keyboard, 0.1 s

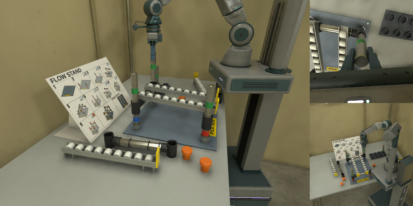R -9 194 949, 0 100 0, 4 0 100, 27. Base. Camera 1227, 0 43 90, 100 0 0

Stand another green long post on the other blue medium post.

> d1 f9 x27
